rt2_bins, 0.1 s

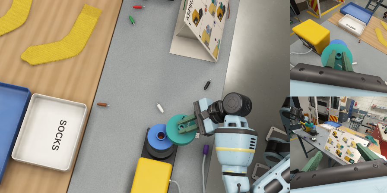R 308 -340 374, 72 63 -29, 69 -61 39, 110. L 477 376 212, 63 45 -63, 59 -81 0, 19. Base. Camera 381 831 1638, 16 -33 -93, -90 -43 -1

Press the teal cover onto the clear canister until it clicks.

0 128 128 128 128 128 128 0 128 128 128 128 128 128 228 128 128 128
